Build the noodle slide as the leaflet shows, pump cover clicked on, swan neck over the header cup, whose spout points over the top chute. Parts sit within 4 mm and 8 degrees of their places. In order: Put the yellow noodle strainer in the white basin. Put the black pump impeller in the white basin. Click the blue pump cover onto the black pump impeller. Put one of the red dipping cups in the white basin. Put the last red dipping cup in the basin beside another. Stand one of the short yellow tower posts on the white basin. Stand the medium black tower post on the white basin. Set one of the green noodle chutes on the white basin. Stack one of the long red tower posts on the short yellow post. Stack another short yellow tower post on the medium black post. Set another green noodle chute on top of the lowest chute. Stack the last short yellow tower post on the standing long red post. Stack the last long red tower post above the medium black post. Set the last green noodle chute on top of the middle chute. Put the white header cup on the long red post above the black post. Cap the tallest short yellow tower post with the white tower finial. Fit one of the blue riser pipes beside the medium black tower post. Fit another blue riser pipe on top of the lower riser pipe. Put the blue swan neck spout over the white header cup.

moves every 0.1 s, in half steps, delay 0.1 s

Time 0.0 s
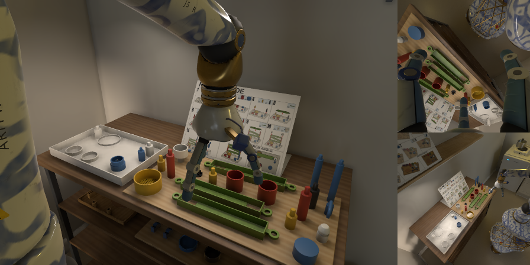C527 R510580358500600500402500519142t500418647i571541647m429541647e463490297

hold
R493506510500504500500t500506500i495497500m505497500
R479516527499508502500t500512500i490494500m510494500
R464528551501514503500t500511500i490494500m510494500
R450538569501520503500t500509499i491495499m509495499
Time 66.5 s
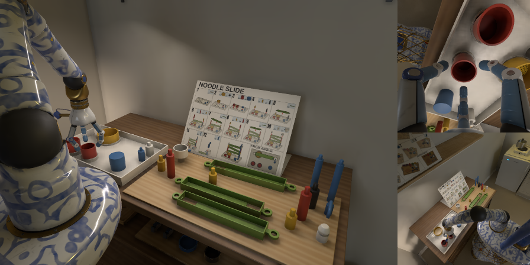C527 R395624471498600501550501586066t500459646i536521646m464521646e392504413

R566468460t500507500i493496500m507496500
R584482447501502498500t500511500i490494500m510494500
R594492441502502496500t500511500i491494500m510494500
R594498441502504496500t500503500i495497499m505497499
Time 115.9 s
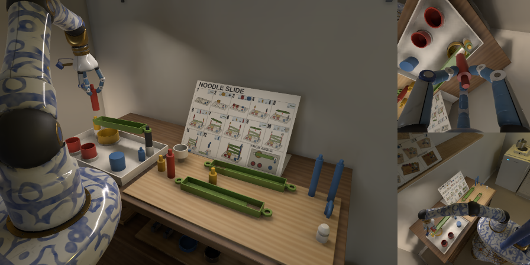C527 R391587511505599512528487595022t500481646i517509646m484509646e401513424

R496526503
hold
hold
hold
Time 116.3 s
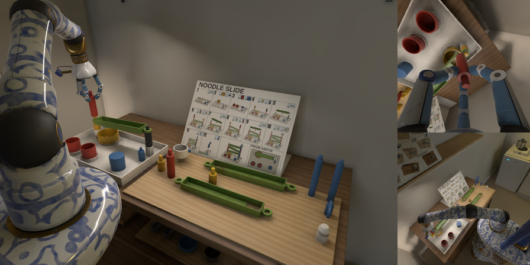C527 R390592512505599512527487595022t500481646i517509646m484509646e400514425

hold
hold
R496500512
R493500521502500501500
R493502521
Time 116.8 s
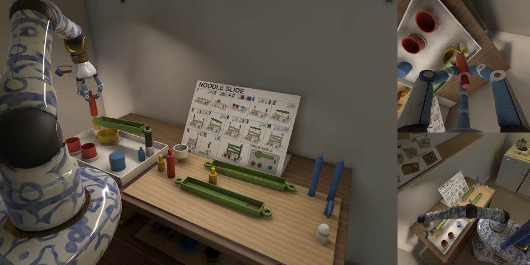C527 R389592513505599512527487595022t500481646i517509646m484509646e400516427

R494504515502500501500
R497506510
R500510504
R499510502i482488489m516488490
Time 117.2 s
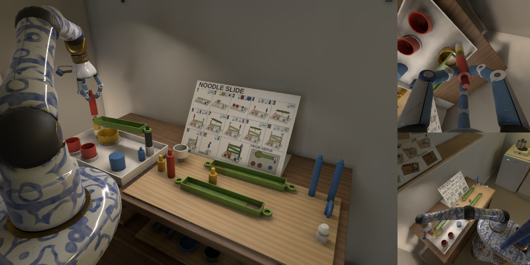C527 R388593516504599513527486595022t500481646i517509646m484509646e400519429

R500512500
R500516500
R500518500
R501512498
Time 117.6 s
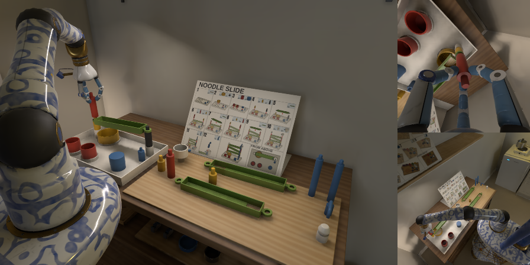C527 R388596516504599513527486595022t500481646i517509645m484508646e400520429

R501504498
hold
hold
R500506500
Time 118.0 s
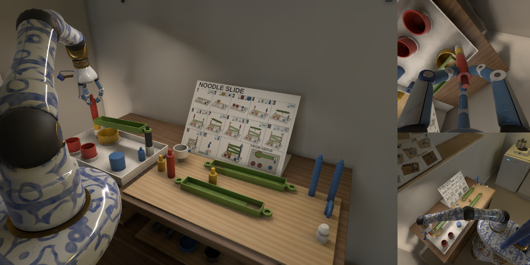C527 R388597516504599513527486595022t500481646i517509645m484508646e400520429

R500510500t500512494i487491493m513492493
Rt500504498i495497498m505497498
Rt500499500i501500500m499500500
Rt500499500i501501500m499500500
Rt500498500i501501500m499501500
Rt500498500i502501500m498501500
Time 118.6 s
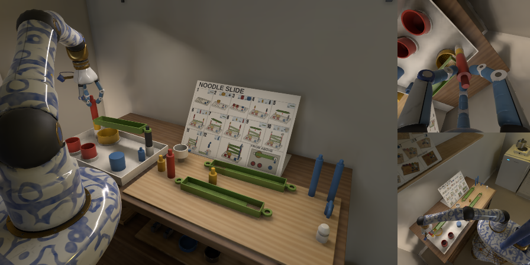C527 R388598516504599513527486595026t500479646i519510646m482510646e400520429

Rt500495500i504502500m495503500
Ri504503500m495503500
Rm496503500
R500496500t500498500
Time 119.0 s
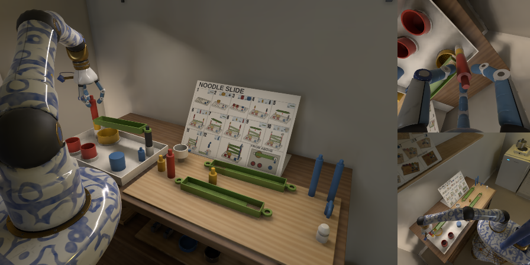C527 R388599516504599513527486595036t500474646i522513646m477512646e400520429

R500478500
R501458498i501500501
R508446493
R519444485499500502500
